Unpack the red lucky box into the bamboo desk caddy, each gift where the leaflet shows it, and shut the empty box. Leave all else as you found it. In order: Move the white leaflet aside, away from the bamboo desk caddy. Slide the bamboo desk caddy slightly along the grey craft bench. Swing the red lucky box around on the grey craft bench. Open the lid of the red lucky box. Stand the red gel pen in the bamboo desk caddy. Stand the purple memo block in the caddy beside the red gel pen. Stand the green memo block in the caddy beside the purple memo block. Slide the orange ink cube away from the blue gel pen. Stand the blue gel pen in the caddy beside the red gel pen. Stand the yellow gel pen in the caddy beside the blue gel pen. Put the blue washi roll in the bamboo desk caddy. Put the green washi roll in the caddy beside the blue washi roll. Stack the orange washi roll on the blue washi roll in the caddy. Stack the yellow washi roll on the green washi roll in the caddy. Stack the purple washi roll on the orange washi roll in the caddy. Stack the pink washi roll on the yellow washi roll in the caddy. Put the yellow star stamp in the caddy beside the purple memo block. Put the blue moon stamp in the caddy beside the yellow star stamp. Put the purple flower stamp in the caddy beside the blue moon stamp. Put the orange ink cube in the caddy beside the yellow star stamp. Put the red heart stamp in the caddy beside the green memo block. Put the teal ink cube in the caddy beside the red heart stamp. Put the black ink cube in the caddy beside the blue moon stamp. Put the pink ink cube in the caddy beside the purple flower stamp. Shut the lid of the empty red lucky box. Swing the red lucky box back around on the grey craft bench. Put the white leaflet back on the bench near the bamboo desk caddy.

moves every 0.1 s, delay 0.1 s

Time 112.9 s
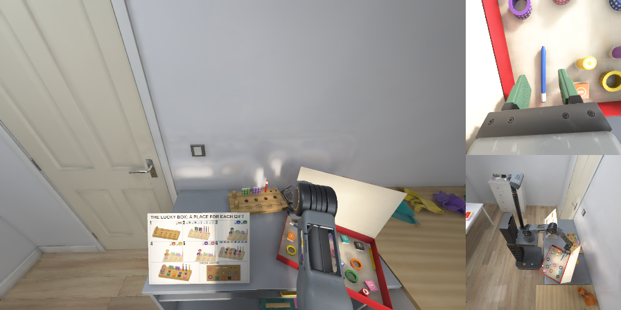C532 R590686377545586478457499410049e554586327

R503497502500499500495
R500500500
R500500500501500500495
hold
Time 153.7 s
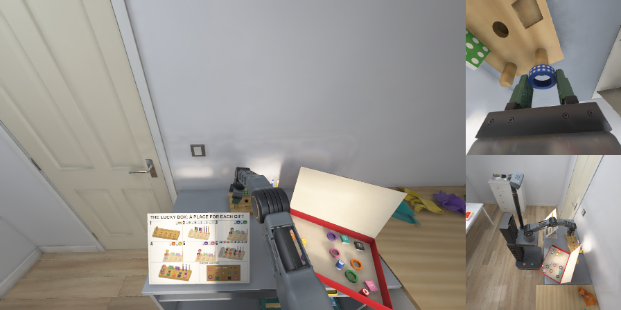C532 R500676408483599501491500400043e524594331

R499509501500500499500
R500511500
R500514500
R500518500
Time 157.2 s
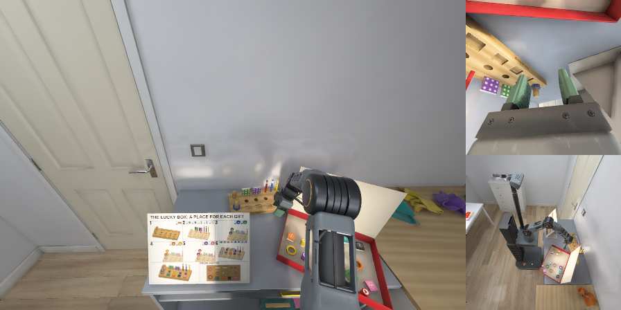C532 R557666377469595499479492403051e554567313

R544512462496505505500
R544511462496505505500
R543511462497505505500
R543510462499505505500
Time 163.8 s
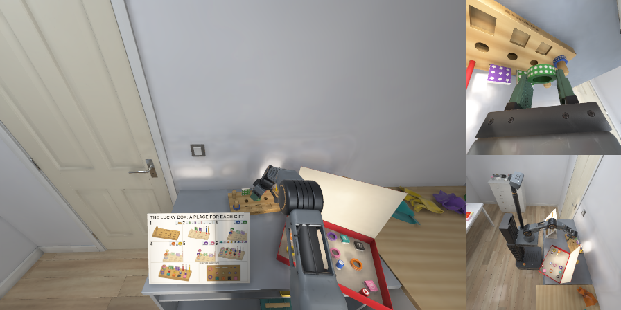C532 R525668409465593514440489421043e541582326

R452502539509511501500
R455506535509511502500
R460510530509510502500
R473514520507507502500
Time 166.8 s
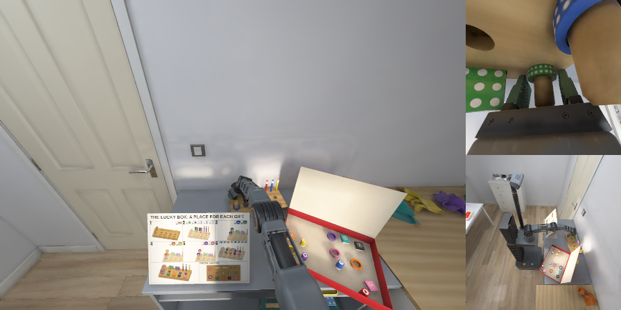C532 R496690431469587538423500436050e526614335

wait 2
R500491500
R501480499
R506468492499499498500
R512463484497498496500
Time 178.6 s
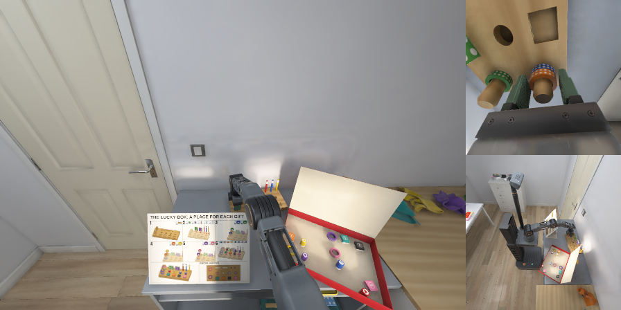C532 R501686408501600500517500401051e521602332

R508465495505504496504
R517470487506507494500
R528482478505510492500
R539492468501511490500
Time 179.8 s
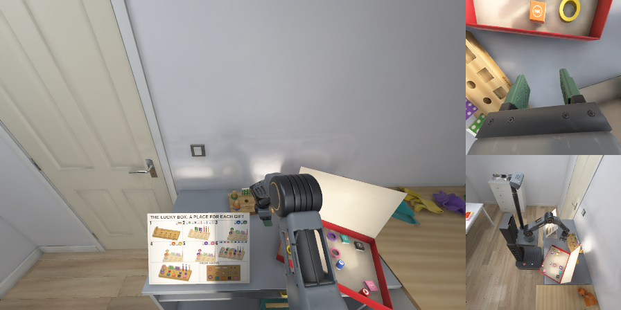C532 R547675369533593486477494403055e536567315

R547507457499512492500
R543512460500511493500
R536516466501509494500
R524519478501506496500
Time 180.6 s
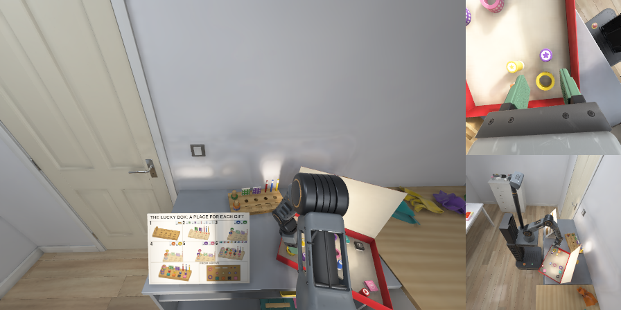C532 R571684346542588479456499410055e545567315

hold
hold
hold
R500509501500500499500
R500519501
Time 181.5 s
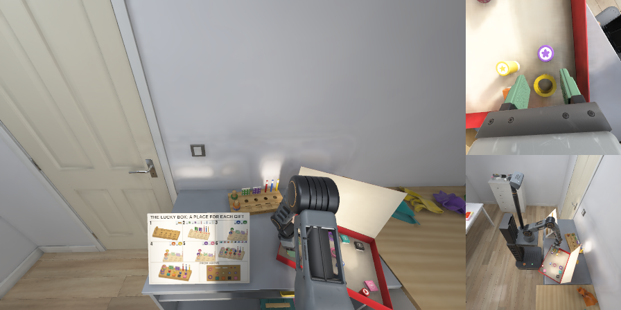C532 R570694347542588478455500411055e546573321

R500507500
hold
hold
R500500500500499500495
hold
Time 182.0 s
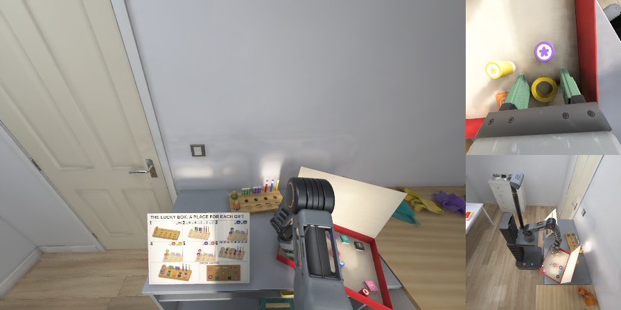C532 R570698347542588478455500411055e546576323

R500500500500500500500
hold
R500499500500500500495
hold
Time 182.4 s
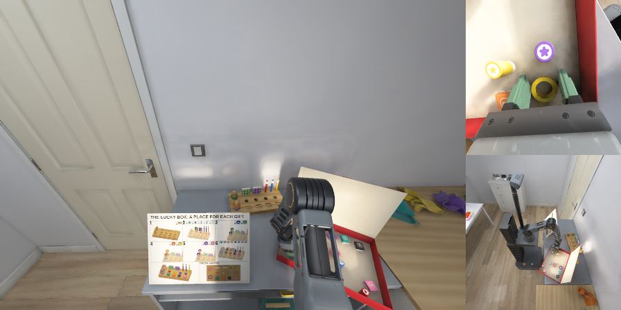C532 R570698347542588479455500410050e546576323

R500500500500500500495
hold
R500500500500500500495
hold
R500500500500500500495
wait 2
R500490500
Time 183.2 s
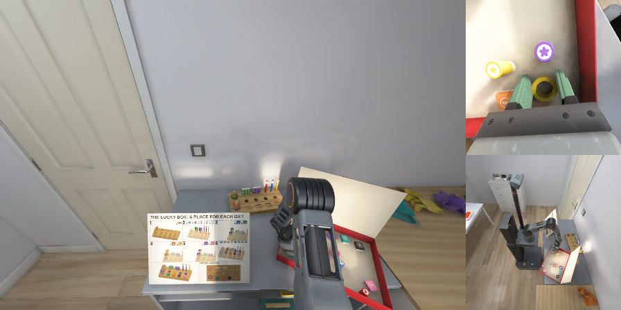C532 R570698347542588479455500410043e546576322

R500479500
R500468500
R500463501
R495466509499495501500
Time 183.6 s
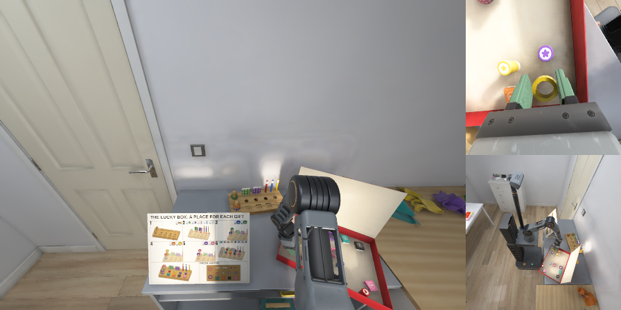C532 R570690347542588479456500410043e545570318

R489472518499489502500
R481479529499482502500
R475483538499476503500
R470486543499473503500
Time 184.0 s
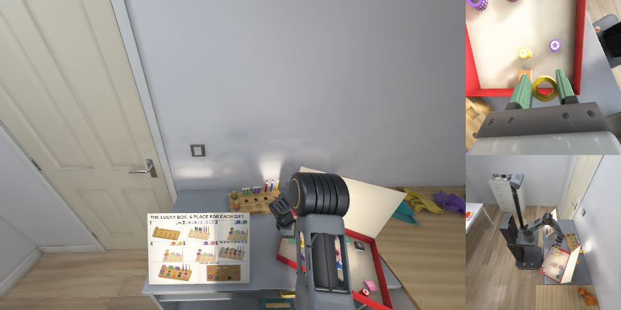C532 R564676356543589486475498403043e540564312

R467488544499473503500
R465490543499473503500
R464491543500473503500
R463492543500472502500
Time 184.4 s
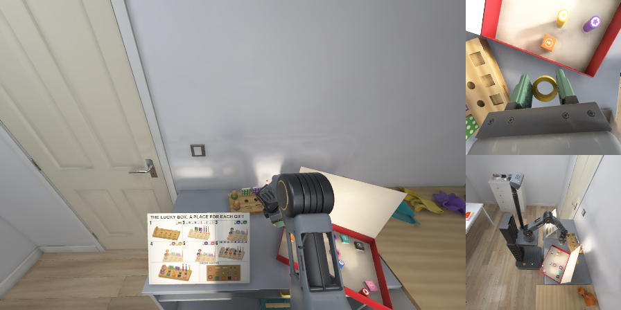C532 R552671372542591500510495401043e535565314

R462493544501472501500
R461493544501472501500
R461494545501472501500
R461495545501473501500
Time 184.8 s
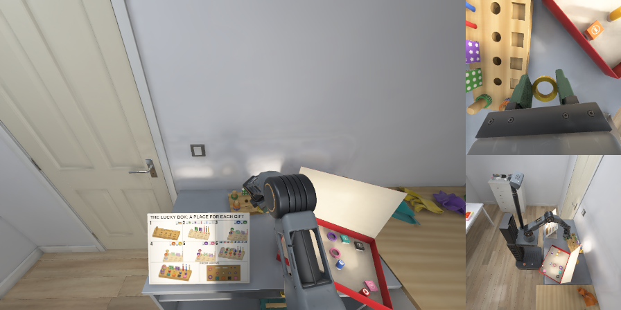C532 R535668391537592517549496413043e529570317

R461496546502473501500
R462498546503472500500
R463499544503472500500
R464501542503472500500
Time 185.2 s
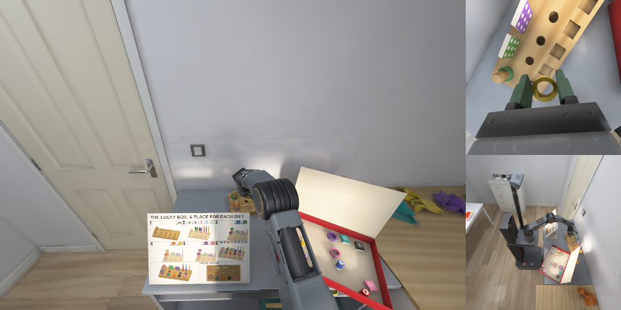C532 R518666411526591531580498440043e523579323

R465504540503473501500
R469509535504475501500
R475513528504478500500
R484516518503485500500
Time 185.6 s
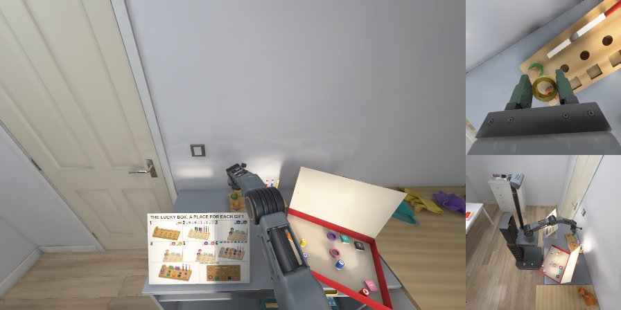C532 R503668427511590542597500476043e519594329

R491517510502492500500
R497512504
hold
hold
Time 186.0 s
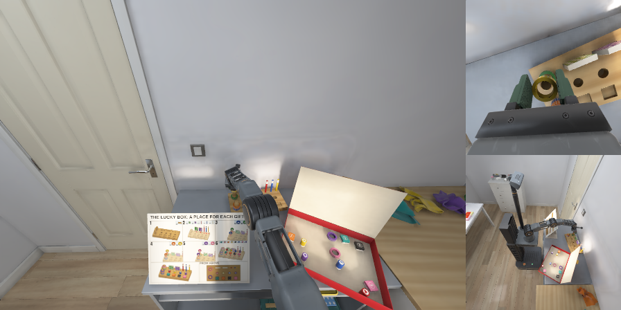C532 R498674432504589546600500491043e518604332

hold
R501504500
R501507500
R501510500501500500500
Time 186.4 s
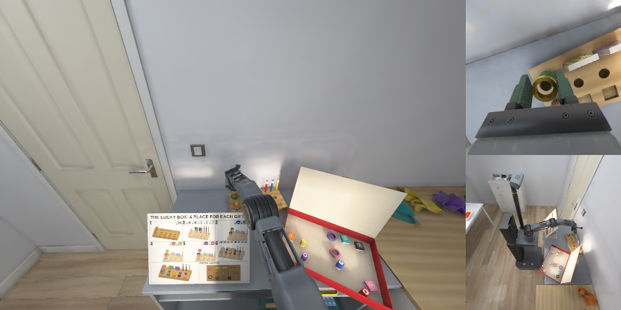C532 R498676432505589546600500491043e518604332

R501512500
R500517499
R500520500
R500520500
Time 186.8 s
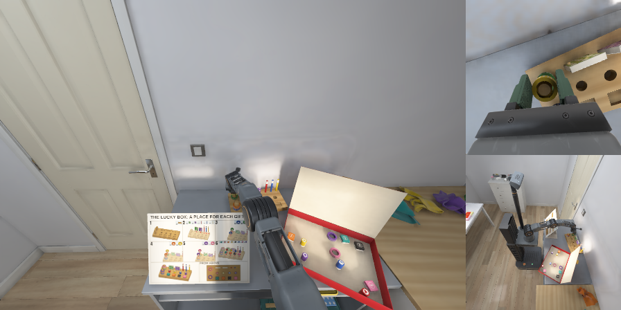C532 R499683432505588547600500491043e518608333

R500515500
R500509500
R500503500
hold
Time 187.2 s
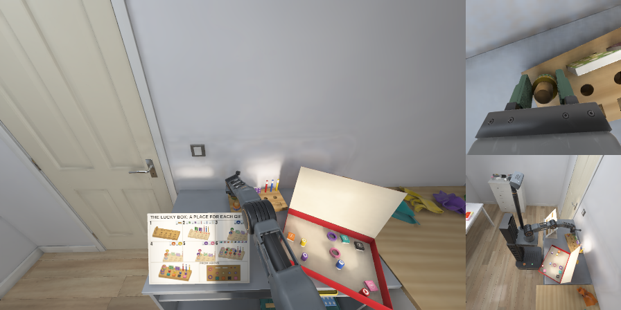C532 R499687432504588547600500491043e518611333

hold
hold
R500500500500500500510
R500500500500500500508
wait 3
R500500500
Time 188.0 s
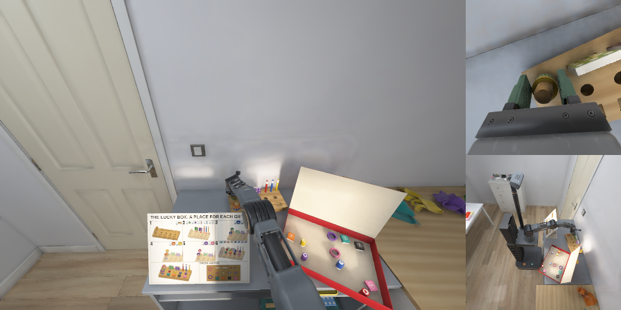C532 R499687432504588547600500491051e518611333

hold
hold
R500491500
R500480499
R502471494499501502500
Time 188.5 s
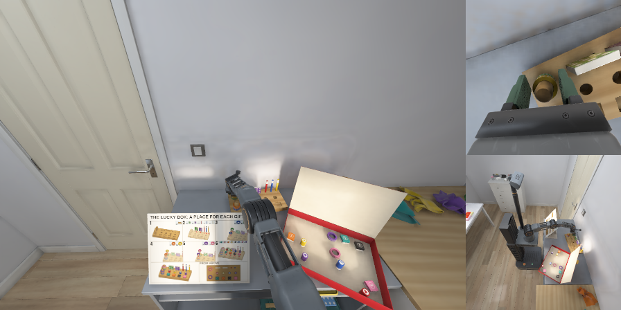C532 R499683432504588547600500491051e518608333

R505468487497503504504
R516473478496506506500
R528481470494509507500
R541490467493511506500
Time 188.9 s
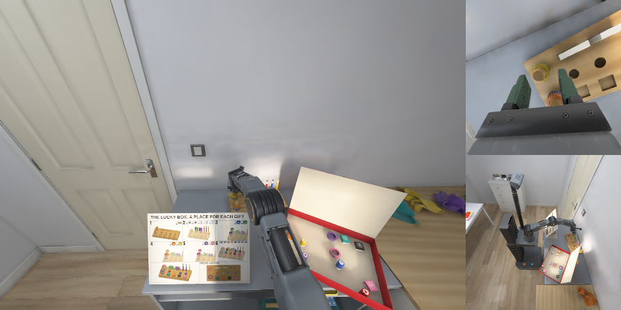C532 R503673425501590543599506484054e521595330

R549496468493511504500
R553502470492511503500
R555504472492510502500
R556505473492510501500
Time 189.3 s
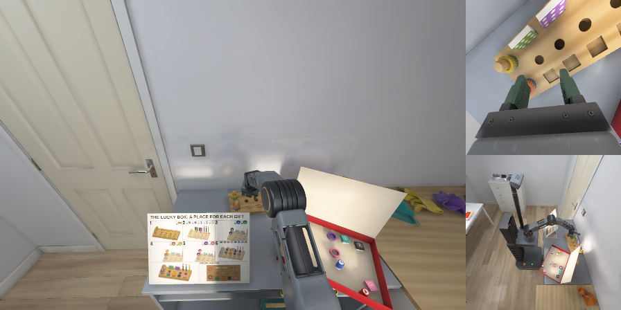C532 R524671412502594533594510468055e530580325

R557505473492510500500
R556506473492509500500
R556506473492509500500
R556506473492510501500
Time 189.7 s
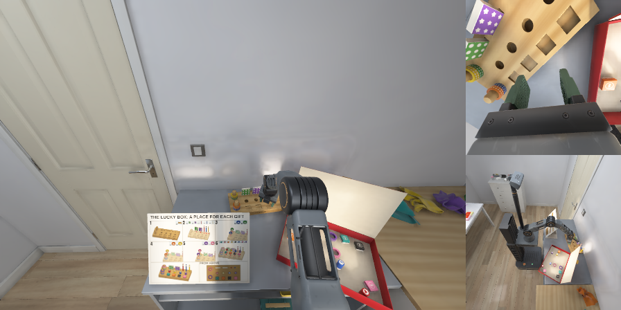C532 R548674401505597522589506454055e541575322

R555506474493510501500
R555505474494510501500
R555505473494510501500
R555504473494510502500
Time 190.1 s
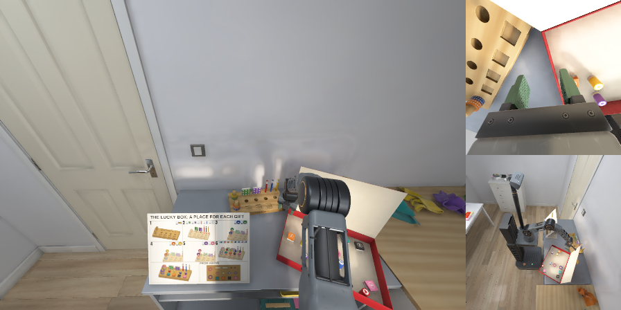C532 R572676389505599512581503441055e552573319

R554505474495510502500
R554505475496511502500
R554505475496511501500
R554506475496511501500
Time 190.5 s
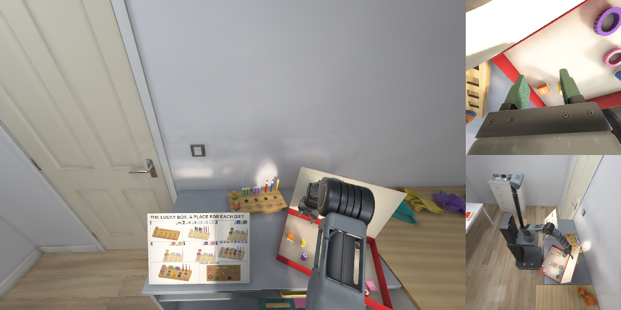C532 R595678378503600504571501429055e564574316

R553508475497511502500
R549511476498510502500
R542513478498509501500
R528515485499506500500
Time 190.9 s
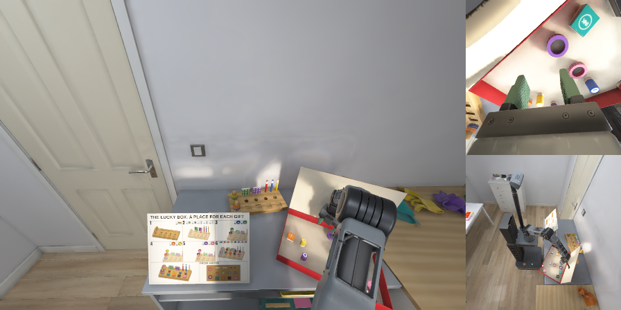C532 R617682368500600500559500419055e576579313

R516515492500503500500
R506510497
hold
hold
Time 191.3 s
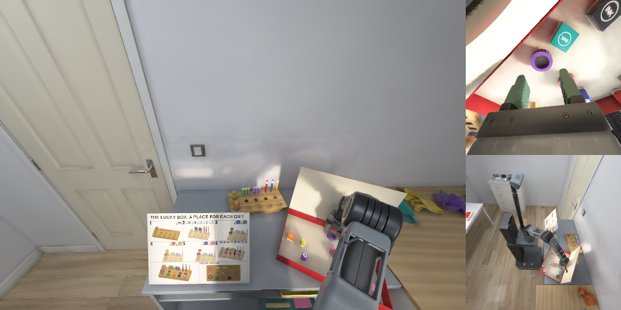C532 R623687364500600500555500417055e582584312

hold
R501509501
R501518501
R500524501
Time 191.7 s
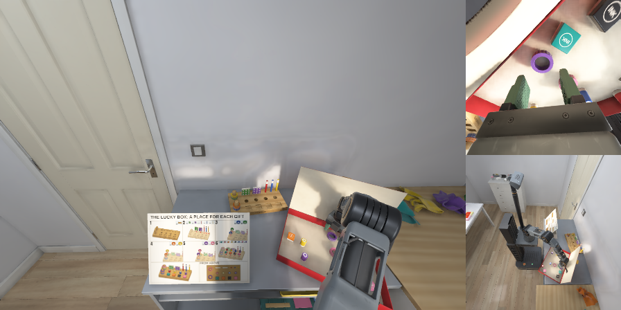C532 R623691365500600500555500417055e583587313

R500524500
R500520500
R500514500
R500507500
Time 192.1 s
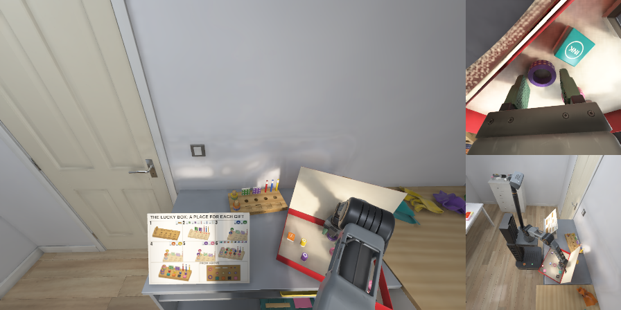C532 R623699365500600500555500417055e584592315

hold
hold
R500500500500501500495
hold
R500500500500500500500
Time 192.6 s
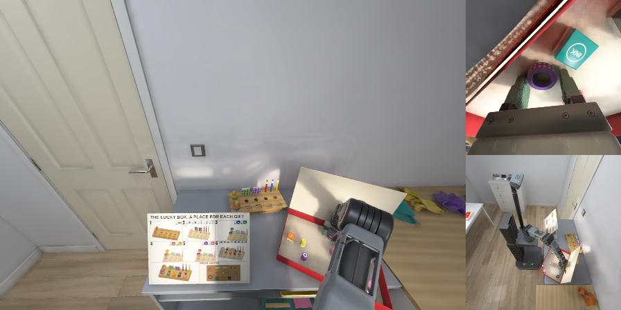C532 R623700365500600500555500416055e584593315

hold
hold
R500500500500500500495
hold
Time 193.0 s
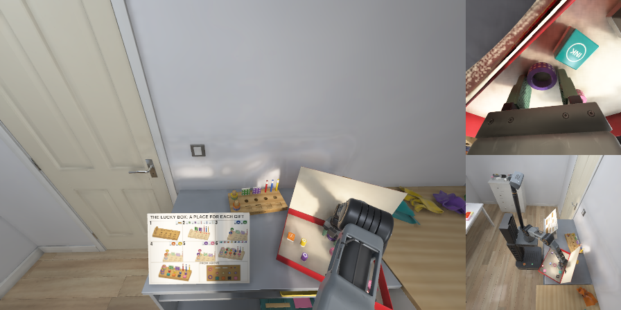C532 R623700365500600500555500416050e585593315

R500500500500500500495
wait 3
R500500500500500500495
hold
hold
R500489500
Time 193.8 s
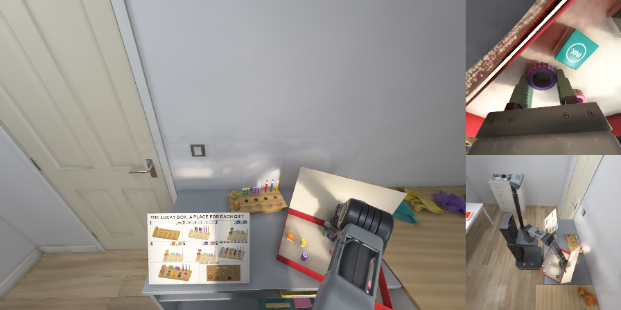C532 R623700365500600500555500416043e585593315

R500477500
R499465500
R497461501499499500500
R487465505499495501500
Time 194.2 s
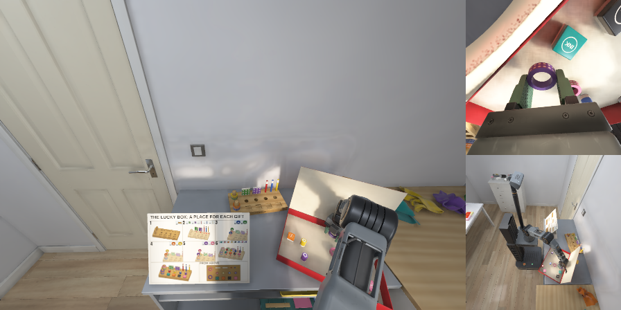C532 R623689365500600500555500416043e582584313

R475473510498491501500
R460480516498486501500
R449484520497482502500
R443488521497480502500
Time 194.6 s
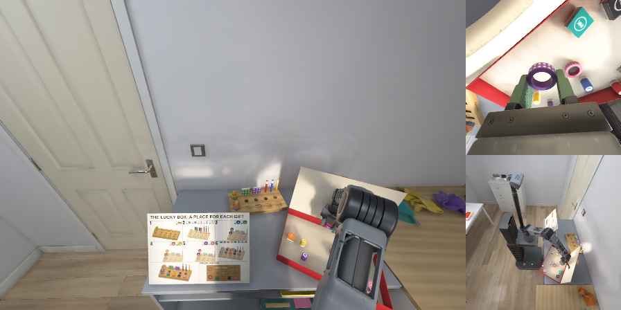C532 R610678370499600497568498427043e572577314

R442491521498480502500
R442493520498480502500
R442493521499480502500
R442494521499481501500
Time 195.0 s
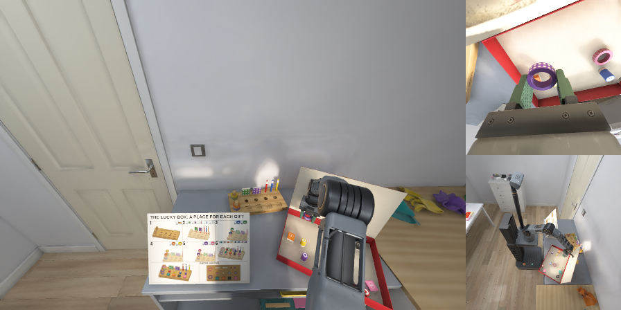C532 R585674379499600493587498450043e560574318

R442494521500481501500
R441495521501481501500
R441495521501481502500
R441495520501481501500
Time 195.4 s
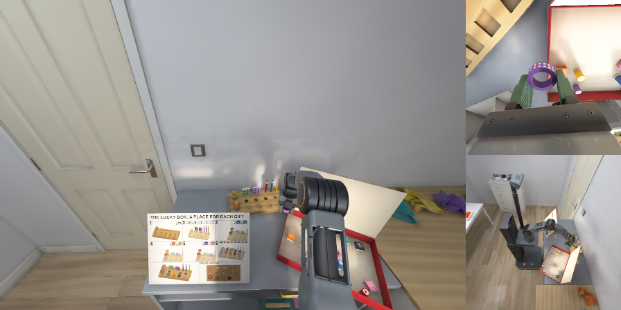C532 R563672387499600493596499474043e551575321

R441496520501482501500
R441496519501482501500
R441497519502481501500
R440498518503480501500
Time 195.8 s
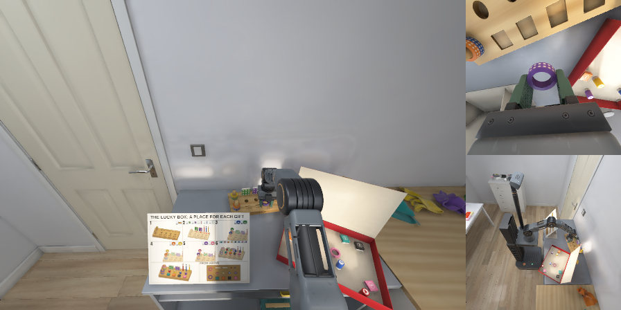C532 R537670395500600494600500501043e538578324

R441501517503480501500
R445506516502481501500
R453512514502483500500
R468517509502488500500
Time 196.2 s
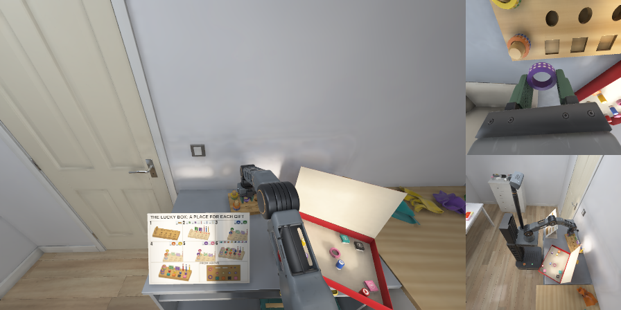C532 R510671403500600498594500533043e524589328

R484517504502494501500
R495511502501498501500
hold
hold
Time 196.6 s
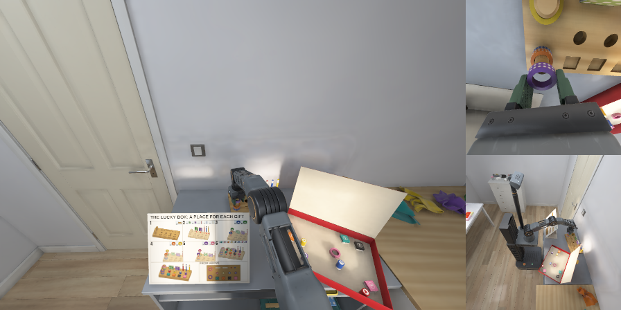C532 R503676405500600499591500541043e522593329

hold
hold
hold
R500503500
R500507501501500500500
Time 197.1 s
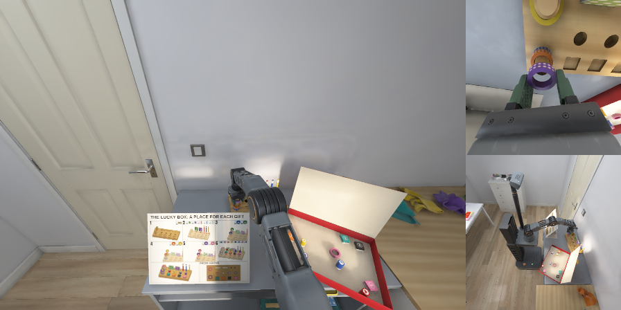C532 R503677405500600500591500541043e522593329

R500509501
R500510500
R500512500
R500513500
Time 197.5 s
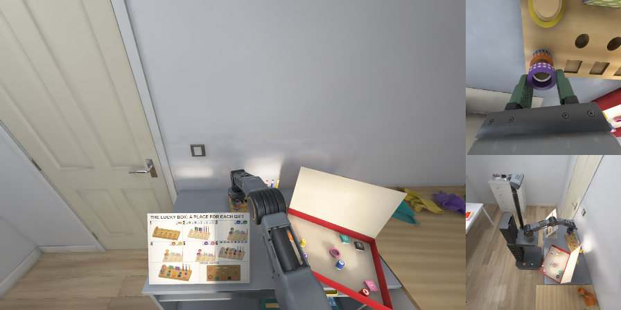C532 R503681405500600500591500541043e521595330

R500512500
R500510500
hold
R500501500
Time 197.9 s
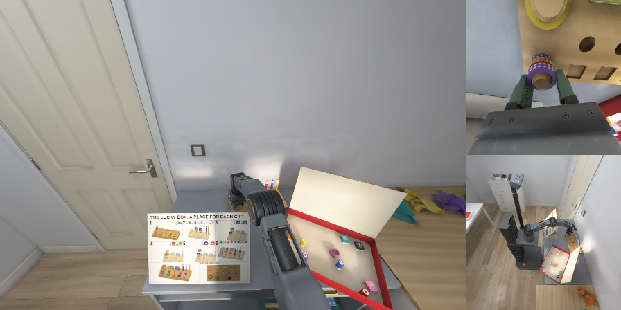C532 R503685405500600500591500541043e521598331

hold
hold
R500500500500500500510
R500500500500500500507
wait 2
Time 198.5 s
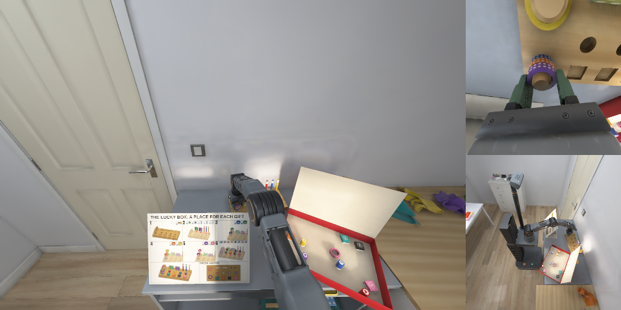C532 R503685405500600500591500541047e521598331

hold
hold
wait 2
R500491500
R502481499
